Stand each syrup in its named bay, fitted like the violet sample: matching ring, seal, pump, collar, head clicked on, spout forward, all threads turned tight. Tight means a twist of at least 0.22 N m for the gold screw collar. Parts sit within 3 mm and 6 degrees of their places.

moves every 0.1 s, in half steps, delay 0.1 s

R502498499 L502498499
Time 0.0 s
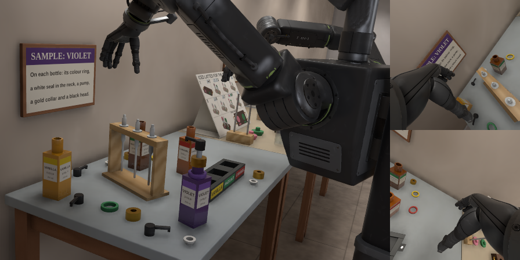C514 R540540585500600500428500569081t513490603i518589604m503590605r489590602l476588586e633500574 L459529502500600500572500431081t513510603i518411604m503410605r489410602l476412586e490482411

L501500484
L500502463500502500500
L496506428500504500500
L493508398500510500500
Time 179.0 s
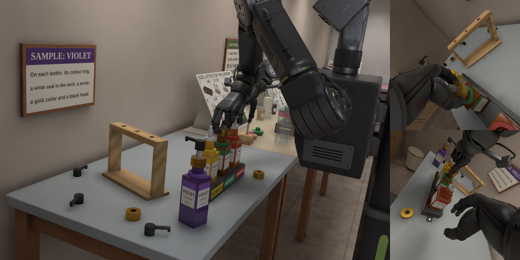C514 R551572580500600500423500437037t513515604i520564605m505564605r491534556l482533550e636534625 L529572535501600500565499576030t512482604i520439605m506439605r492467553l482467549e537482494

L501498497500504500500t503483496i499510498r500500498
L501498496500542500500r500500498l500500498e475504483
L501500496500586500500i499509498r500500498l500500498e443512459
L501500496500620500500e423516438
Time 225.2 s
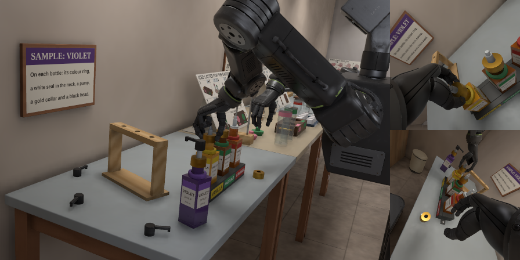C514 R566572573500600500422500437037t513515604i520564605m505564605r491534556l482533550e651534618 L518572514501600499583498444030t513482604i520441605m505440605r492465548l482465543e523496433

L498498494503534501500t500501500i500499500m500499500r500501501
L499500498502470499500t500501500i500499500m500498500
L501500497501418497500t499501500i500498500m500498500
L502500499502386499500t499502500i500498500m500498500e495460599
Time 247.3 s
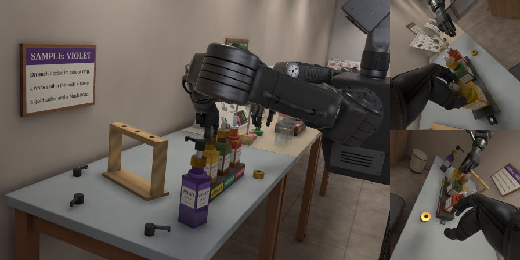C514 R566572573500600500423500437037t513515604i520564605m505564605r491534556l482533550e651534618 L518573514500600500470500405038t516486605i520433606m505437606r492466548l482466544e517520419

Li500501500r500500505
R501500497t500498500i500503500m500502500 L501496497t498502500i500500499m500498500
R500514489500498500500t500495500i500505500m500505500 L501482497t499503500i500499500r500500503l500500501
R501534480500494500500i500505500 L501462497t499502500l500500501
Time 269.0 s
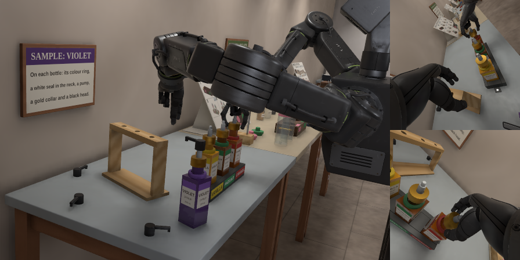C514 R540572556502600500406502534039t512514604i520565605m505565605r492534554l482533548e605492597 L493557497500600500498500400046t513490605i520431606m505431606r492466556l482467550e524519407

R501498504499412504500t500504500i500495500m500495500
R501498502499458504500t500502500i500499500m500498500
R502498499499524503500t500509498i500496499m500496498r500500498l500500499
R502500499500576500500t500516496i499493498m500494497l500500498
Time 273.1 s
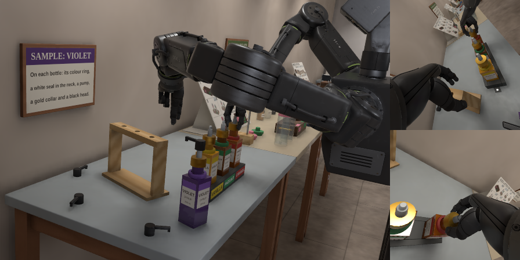C514 R539572556501600499452501588030t512519604i520560605m505562605r492534548l482534543e594485581 L493557496500600500498500400046t513490605i520431606m505431606r492466556l482467550e524519407

R504498501503610501500t501509498i499496499m500495499e457484397
R504498499503568501500t499500500i499500500m499500500r500499501l500499501
R504498499501508502500t500499500i500501500m500501500
R503498501500448500500t500498500i500501500m500501500
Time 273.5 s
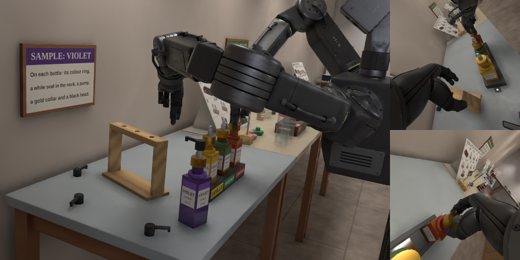C514 R539572556500600500515500599031t511518604i520561605m505562606r492535548l482534543e586481564 L493557496500600500498500400046t513490605i520431606m505431606r492466556l482467550e524519407

R504500501500402500500t501498500i500502500m500502500
R504498501500380500500t500497500i500502500m500503500e554498579
R504498499500370500500t500495500i500504500r500500502l500500501e559514606
R504498499500368500500t501497500l500500503e564544638
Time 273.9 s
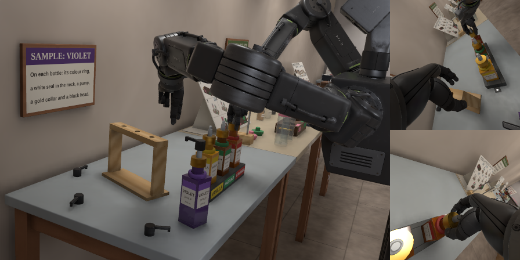C514 R540572556500600500474500596037t512515604i520563605m505565606r492534549l482533544e592479569 L493557496500600500498500400046t513490605i520431606m505431606r492466556l482467550e524519407

R502500499498366501500r500501504e571580664
R502500499498366501500r500500503l501500504e580610669
R503500503499368503500t500506500i500495500m500494500r500500504l501500504e588612645
R503498503499368503500e587610618
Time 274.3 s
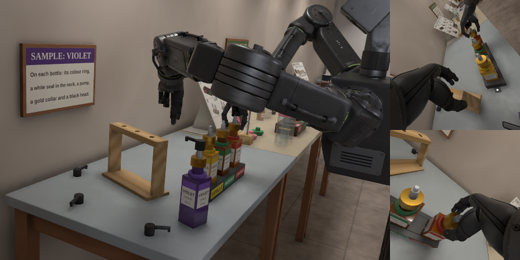C514 R539572556502600500414501551042t513512604i520566605m505566606r492534552l482533547e602489593 L493557496500600500498500400046t513490605i520431606m505431606r492466556l482467550e524519407

R503498503499392504500i500495500m500494500
R501496504499432504500t500504500i500496500m500500499
R501498502499492503500i500499500m500497499
R502498499500552500500t500511498i499496499m500494498r500500498l500500498
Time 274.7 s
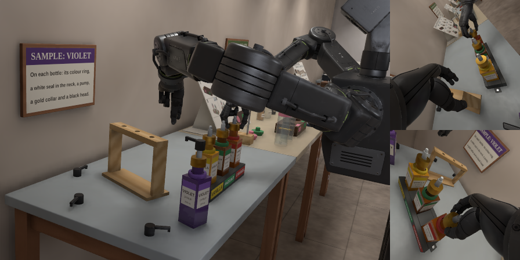C514 R540572556500600501400501491033t513517605i520561605m505562606r492534555l482533550e614503609 L494557497500600500498500400046t513490605i520431606m505431606r492466556l482467550e524519407

R502500499500596500500t500513497i499495499m500493498
R500500500501620502500t501514497i499494499m500492498r500500497e416448432
R502498499501630502500t501514496i499493498m500491497l500500498e409422399
R502498499503632503500t501516496i499492498m499490497r500500498e412398360
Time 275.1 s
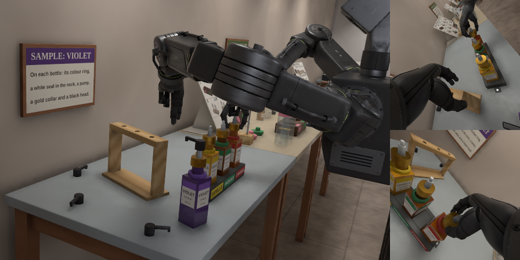C514 R540572556501600500405501531030t512518604i520560605m506562605r492534553l482533548e607500604 L493557496500600500498500400046t513490605i520431606m505431606r492466556l482467550e524519407

R502498499503634501500r500500498l501500498e421400337
R503498501505634502500t502516496i499493499r500500498l501501498e426430348
R503498501504636501500r500500498e434458362
R505498502503636501500r499500498l500500498e440478379
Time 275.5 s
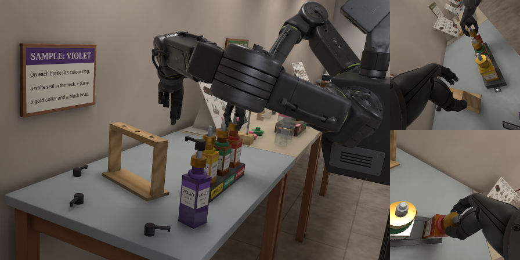C514 R539572556501600499452501588030t512519604i520560605m505561605r492534550l483534546e594485581 L493557496500600500498500400046t513490605i520431606m505431606r492466556l482467550e524519407

R504498501503612501500t501508498i500496499m500495499r500500499l500500499e455486399
R504498499503568501500t499500500i500500499m500501500r500500501l500500501
R502498499501508502500t499499500i500501500
R503498501500448500500t500499500i500502500m500501500e522486507
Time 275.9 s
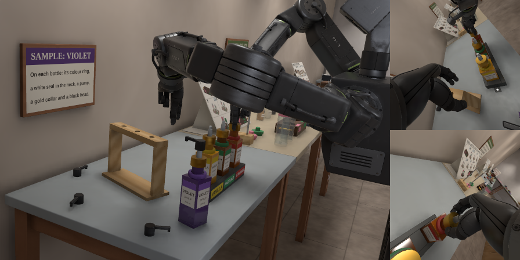C514 R539572556500600500515500599031t512518604i520560605m505562605r492534549l482534545e586481564 L493557496500600500498500400046t513490605i520431606m505431606r492466556l482467550e524519407

R504498501500402500500t500498500i500502500m500502500e539490550
R504498501500378500500t500497500i500502500m500503500e550506593
R504498499500370500500t500496500i500503500e558524620
R502500499500368500500r500500501l500500501e565540630
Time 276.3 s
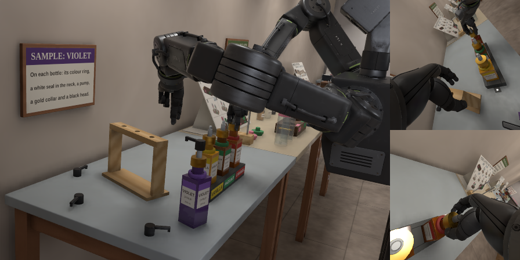C514 R540572556500600501473500596037t512515604i520563605m505565605r492534550l482534546e591480570 L493557496500600500498500400046t513490605i520431606m505431606r492466556l482467550e524519407

R502500499498368501500i500502500r500500502e575570650
R504498499498366501500t501499500l500500502e582600658
R504498501499366503500t501506500i500495500m500495500r500500504l500499504e589614647
R503498503499368503500t501506500l500499503e587610618
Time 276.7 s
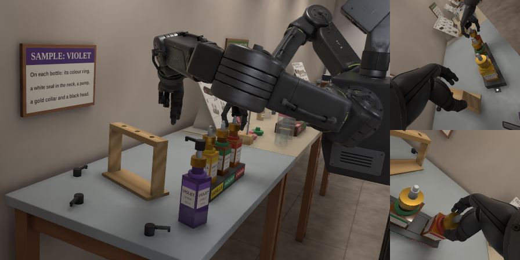C514 R539572556502600500414501552042t512512604i520566605m505566605r492534552l482534547e602489593 L493557496500600500498500400046t513490605i520431606m505431606r492466556l482467550e524519407

R502498506499392504500t500505500m500495500
R501498504499432504500t500504500i500496500m501500500
R501498502499492503500i499499500m500498499
R502500499500552500500t499510498i499496499m500495498r500500499l500500499
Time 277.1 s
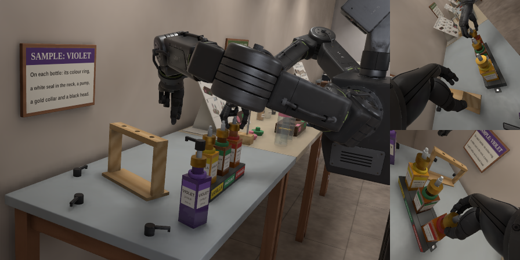C514 R540572556501600501400501491033t514516605i520561605m505562606r492534555l482533550e614503608 L494557497500600500498500400046t513490605i520431606m505431606r492466556l482467550e524519407

R502500499500596500500t500515497i499493499m500492498r500500497l501500498e438468458
R500500500501620502500e416448432
R500498500501628504500t502516496i499493499m500492498l501500498e409422399
R502498499503632503500i499493498m499491497r499500498l500500498e410402360
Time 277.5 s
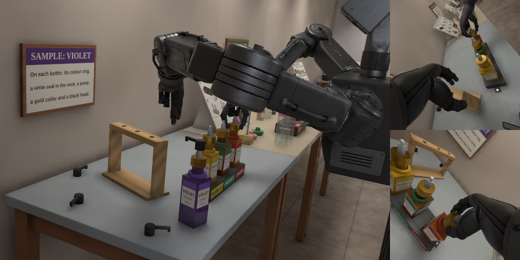C514 R540572556501600500405501531030t512518604i520560605m505562605r492534553l483533548e607499604 L493557496500600500498500400046t513490605i520431606m505431606r492466556l482467550e524519407

R502498499503634501500r499500498l500500498e419400338
R503498501503634501500r500500498l500500498e426430348
R503498501503634501500e434458364
R505498502503634501500m500492498r500501498l500500498e442480379
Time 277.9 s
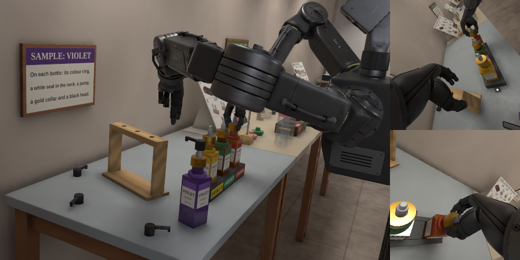C514 R539572556501600499452501588030t512519604i520560605m505561605r492534551l482533546e593485581 L493557496500600500498500400046t513490605i520431606m505431606r492466556l482467550e524519407

R504498501503610501500t501508498i499496499m500496499r500500499l500500499e455488399
R504498499503568501500t500501500i500501500m499500500r500500501l500500501
R502498499502508499500t500499500m500501500
R503498501500448500500t500499500i500501500m500501500e522486507
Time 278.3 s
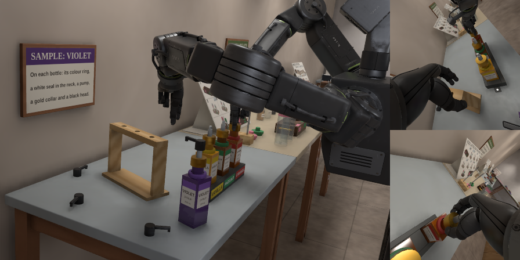C514 R539572556500600500514500599031t512518604i520561605m505562605r492534549l482533545e586481564 L493557496500600500498500400046t513490605i520431606m505431606r492466556l482467550e524519407

R504498501500404500500t500498500i500502500m500502500e539490550
R504498501500380500500t500497500i500502500m500503500e550506593
R504498499500370500500t500497500i500503500e558524620
R502500499498366501500t500497500r500500502l500500501e566544636
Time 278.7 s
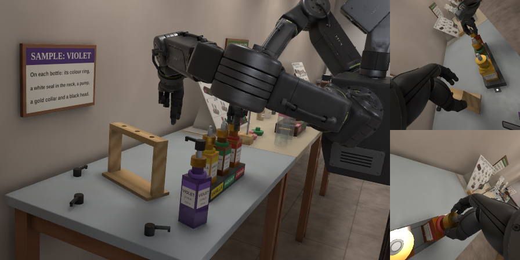C514 R540572556500600501474499597036t512515604i520563605m504565605r492534551l482533546e591480570 L493557496500600500498500400046t513490605i520431606m505431606r492466556l482467550e524519407

R504500499498366501500i500502500r500500503l500500502e574574654
R504498499498366501500r500500503l500500503e583602660
R504498501499368503500t500506500i500495500m501495500r500500503l500500503e587614641
R503498503499368503500t500505500i500495500e587606613
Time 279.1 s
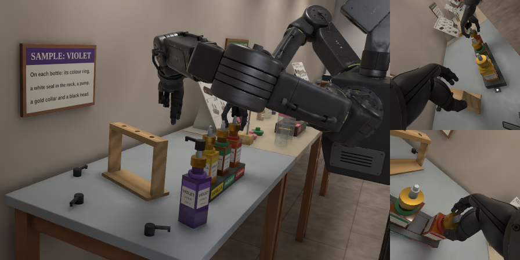C514 R540572556502600500414501551041t512513604i520566605m505566605r492534553l482533548e602490594 L493557496500600500498500400046t513490605i520431606m505431606r492466556l482467550e524519407

R501498504499390504500t500505500m501495500
R501496504499430504500t500502500m500499500
Rt500506499i499498500m500497499
Rt500514497i499495499m500494498r500500498l501500498
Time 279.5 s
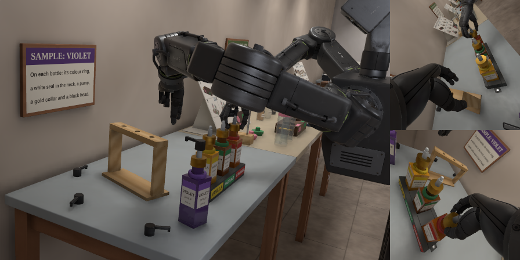C514 R540572556501600501400501490033t514516605i520561605m506562606r492534555l482533550e614503608 L494557497500600500498500400046t513490605i520431606m505431606r492466556l482467550e524519407

Rt500518495i499492498m500492497
Rm500492497r500500497
Ri499491498m500490497l500500498
R502500499500522500500t499517496r500500498
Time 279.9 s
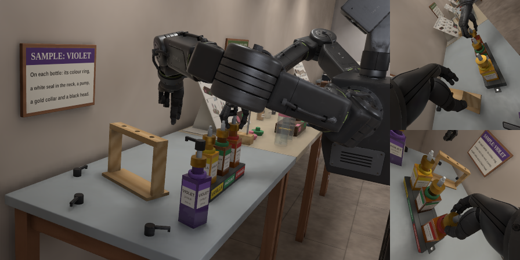C514 R540572556500600500401500486030t514519604i520561605m505562605r492534553l482533548e615504609 L493557496500600500498500400046t513490605i520431606m505431606r492466556l482467550e524519407

R502500499500562500500r500500498l500500498
R502500499500600500500t499517496r500500498l501501498e436466457
R502500499501622502500
R502500499501630502500t502517496r500500498l500500498e405434407
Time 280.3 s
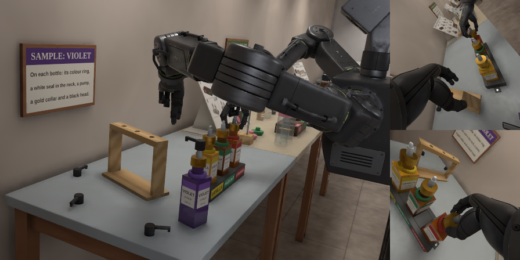C514 R540572556501600500402501522030t511519604i520560605m506562605r492534550l483534545e610502606 L494557496500600500498500400046t513490605i520431606m505431606r492466556l482467550e524519407

R501500497503632501500e408406367
R504500499504632501500e419394332
R504498501504634501500t503517496i499493499r499501499l500501499e428420339
R505498502504634501500e434456364
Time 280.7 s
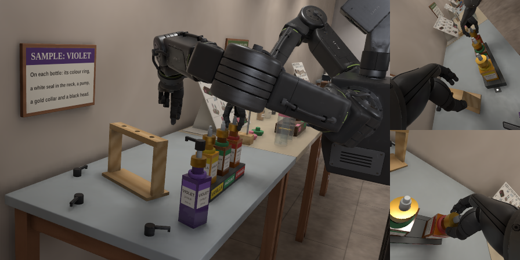C514 R539573556501600499444501583030t511519604i520559605m506562605r492534549l482533544e596488588 L493557496500600500498500400046t513490605i520431606m505431606r492466556l482467550e524519407

R503500503503634501500e442478379
R503500501503610501500t501509498i499496499m499495499e457486398
R502498499503568501500t499500500i500500499m500500501r501499500l500499500
R504498499500508500500t499499500i500501500m500501500
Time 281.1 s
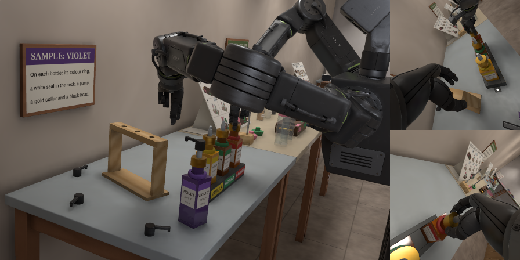C514 R539573556500600500511500599031t512518604i520560605m506562605r491534548l482534543e587482566 L493557496500600500498500400046t513490605i520431606m505431606r492466556l482467550e524519407

R504498501500446500500t500498500i500502500m500501499e522484507
R504500501500402500500t501498500i500502500m500502499e539490550
R504498501500380500500t500498500i500502500m500503500e549506591
R504498499500370500500t500497500i500503500m500503500e558522620
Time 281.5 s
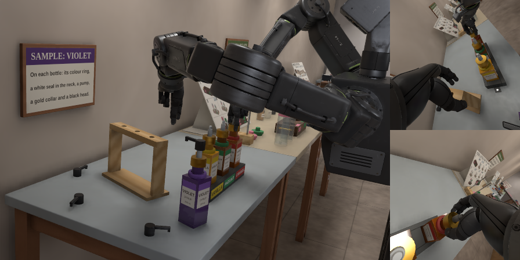C514 R540573556500600501482499598036t512516604i520563605m506564605r492533548l482533543e589480566 L493557496500600500498500400046t513490605i520431606m505431606r492466556l482467550e524519407

R502500499498368501500t500497500r500500501l500500501e565546640
R502500499498366501500r499501504l500499503e573576657
R504500499498366501500t501499500i500501500l500499505e583602660
R504498501499366503500t501506500i499495500m499495500r499500506l501500506e590614644
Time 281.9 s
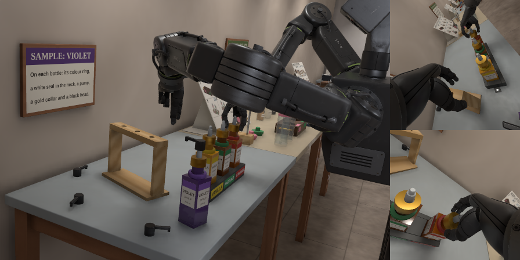C514 R539573556501600500420501560041t511513604i520565605m506567605r492534550l482533545e599486587 L493557496500600500498500400046t513490605i520431606m505431606r492466556l482467550e524519407

R503498503499368503500t501505500e588608615
R501496504499392504500t501505500e569588581
R501496504499432504500t500504500i500496500m500501500
R501498502499490504500t499506499i500498500m500498500l500500499e509530518
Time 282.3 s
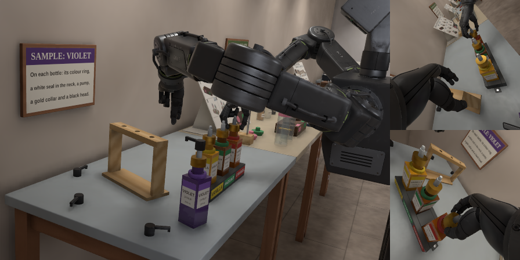C514 R540573556501600501400501495033t514517605i520561605m505563605r491534555l482533550e612502607 L494557497500600500498500400046t513490605i520431606m505431606r492466556l482467550e524519407

R501500502501552502500t499513497i500495499m500494498r500500498l500500498
R502500499500596500500t499512497e438474463
R500498500501620502500t500512497i499494499r500500497l501500498e414446433
R499498498501628502500t502514497i499494499m500493499l501500498e407414395
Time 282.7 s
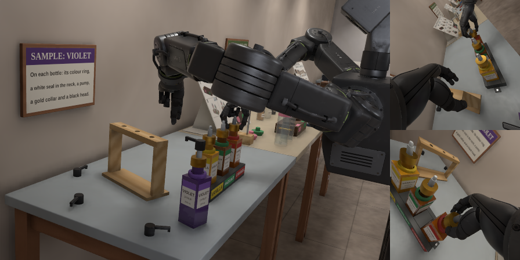C514 R540573556501600500402501522030t512519604i520561605m505562605r491534554l482533549e610504608 L494557496500600500498500400046t513490605i520431606m505431606r492466556l482467550e524519407

R502500499501632502500t502515496i499493498m500492498r500500498e410390356
R503498501503634501500r500500498l500500498e420384325
R503498503504636501500t503517496i499491498m500490497r500500498l500500498e429418336
R503498503504636501500m500490498r500500498e436456362
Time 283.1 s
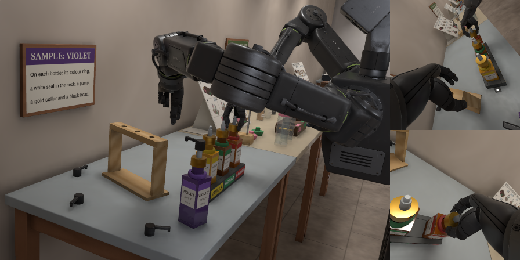C514 R539573556501600499444501583030t512519604i520560605m505562605r492533551l482533546e596488588 L493557496500600500498500400046t513490605i520431606m505431606r492466556l482467550e524519407

R503498503503634501500r500501498l500500498e442482385
R504498501503610501500t501509498i499496499m500495499r500500499l500500499e455492410
R504498499t499500500i500501500m500501500r500500501l500500501
R504498499503508501500t499500500
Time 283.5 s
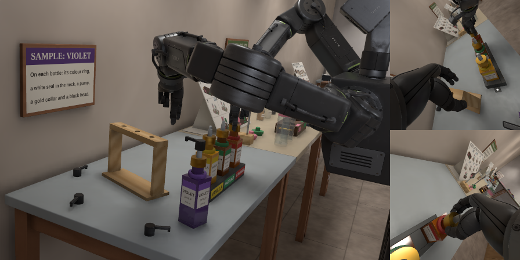C514 R539573556500600500511500599031t512518604i520560605m506562605r492534549l482533544e587482567 L493557496500600500498500400046t513490605i520431606m505431606r492466556l482467550e524519407

R504498501500446500500t500499500i500502500m500502500
R504498501500404500500t500498500i500502500m500502500
R504498501499380498500t500498500i500503500m500503500e551498577
R504498499500370500500t499498500e559514604
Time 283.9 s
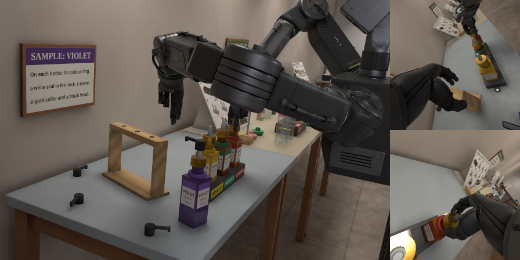C514 R540573556500600500483500599036t512516604i521563605m506565605r492534550l482533546e589481567 L493557496500600500498500400046t513490605i520431606m505431606r492466556l482467550e524519407

R502500499498366501500t500498500m500501500e566544636
R502500499498366501500t500497500i500501500r500500502l500500501e572580661
R504500499498366501500i499501500l500500502e581610667
R503498501499366503500t501505500i499496501m499495500r500500505l501500504e590612644
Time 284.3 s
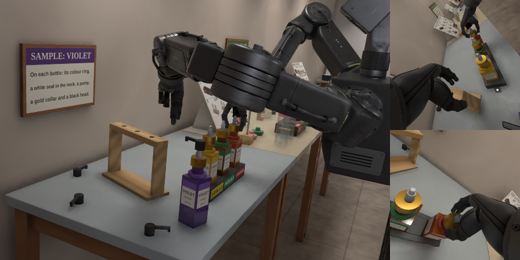C514 R540573556502600500420501560040t512513604i521565605m506566605r492534552l482533546e599486587 L493557496500600500498500400046t513490605i520431606m505431606r492466556l482467550e524519407

R503498503499366503500t501505500e590608614
R503496503499390504500t501505500i500495500m500495500
R501496504500430506500t500499500i500498500
Rt499506499i500496499m500497499r500500499
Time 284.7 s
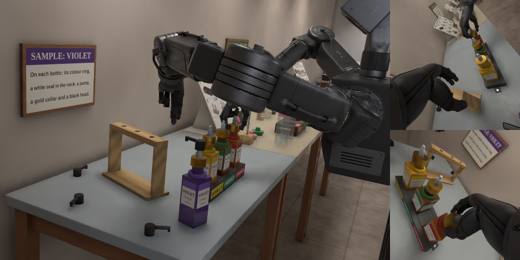C514 R540573556501600501400501494033t514517605i520561606m505562606r492534556l482533550e612502607 L494557497500600500498500400046t513490605i520431606m505431606r492466556l482467550e524519407

Rt499514497i499493498m500494498r500500497l500500498
Rt499520495i499492498m500493497
Rr500500497
Ri499491498m500492497l501500498
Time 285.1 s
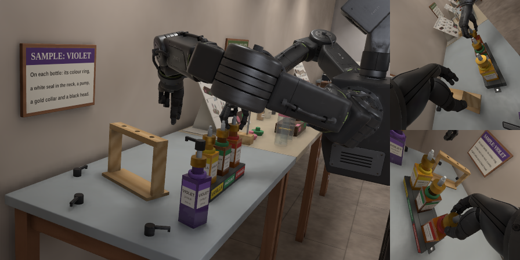C514 R539573556500600501401500486030t513518604i520560605m505561605r492533553l482533548e615505609 L493557496500600500498500400046t513490605i520431606m505431606r492466556l482467550e524519407

Rr500500498
R502498499500514500500t501527492i499486497m499486496r500500498l500500498
R502498499500534500500t502531489i498484496m499485495r500500498l500500498
R502500499500552500500t502531488i498483495m499484494r500500498
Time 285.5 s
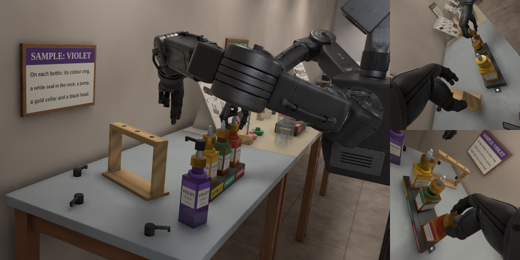C514 R540573556500600501401500490029t513519604i520560605m505561605r492533551l482533546e615505609 L494557497500600500498500400046t513490605i520431606m505431606r492466556l482467550e524519407

R502500499500562500500t504532488m500483494r500501498l500501498
R502500499500566500500
R502500499500566500500
R502500499501566502500e448474461
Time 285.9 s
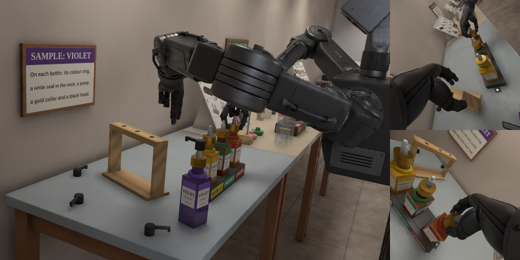C514 R540573556500600500403500524029t511519604i520559605m506561605r492534549l482534544e609502606 L493557496500600500498500400046t513490605i520431606m505431606r492466556l482467550e524519407

R503500501501566502500t505532487r500501499l500501499e447466453
R504500499500566500500e450450437
R504498499500566500500e453440423
R503498501502566499500e458434411
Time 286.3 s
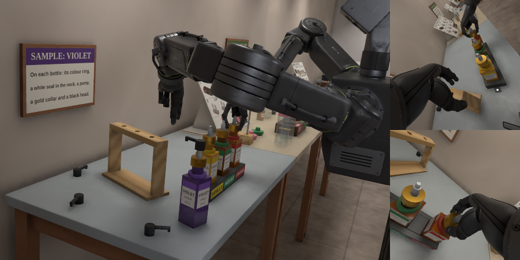C514 R539573556500600500419500558029t511519604i520559605m506561605r492535548l482535543e601497599 L493557496500600500498500400046t513490605i520431606m505431606r492466556l482467550e524519407

R503498501502566499500t506532488r499501499e461436403
R503498501503566501500e465444402
R504498501501566502500e466462417
R504500501501568502500
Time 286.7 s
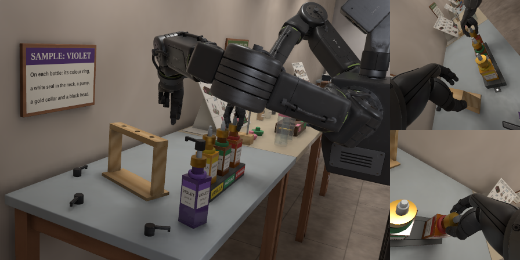C514 R539573556500600500446500584029t511519604i521559605m506561605r491536547l482535543e594486584 L493557496500600500498500400046t513490605i520431606m505431606r492466556l482467550e524519407

R503500503500568500500e464492447
R503500501500558500500t510532487m498482493e471492449
R504500501500544500500e479490454
R504498501500500500500t514532487i497486496e498502501
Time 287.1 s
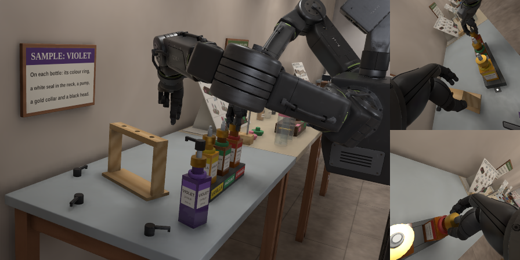C514 R539573556500600500479500598028t506520604i521557605m506562605r491536547l482535543e589483574 L493557496500600500498500400046t513490605i520431606m505431606r492466556l482467550e524519407

hold
Rt515532487m498481493
hold
R503500501
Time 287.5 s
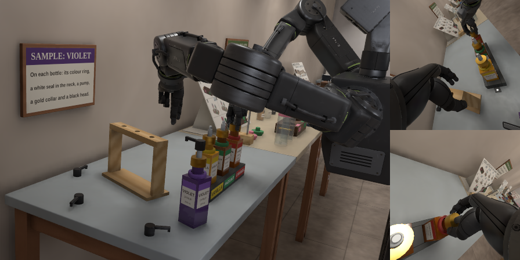C514 R539573556500600501476499597028t508520604i521557605m505562605r491536547l482535543e589483574 L493557496500600500498500400046t513490605i520431606m505431606r492466556l482467550e524519407

Rt514531488m499482493
Rt507516496i499493498m500491497
Rt499500500i501500500m501500500
Rt499499500i500501500m500501500
Rt499499500i500502500m499502500
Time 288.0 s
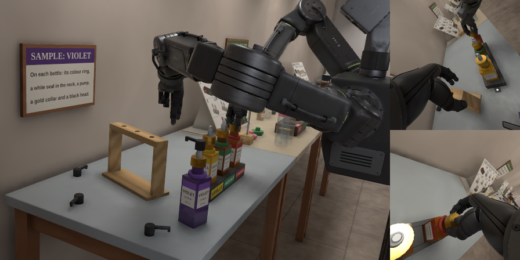C514 R539573556500600500476500597030t509518604i521558605m506562605r491536547l482535543e590483574 L493557496500600500498500400046t513490605i520431606m505431606r492466556l482467550e524519407

Rt500499500i499502500m499502500
Rt500498500i500503500m500503500
Rt502493500i499507500m500505500r500498502l500500502
Rt503495500i499507500m500503500r500498505l501498504
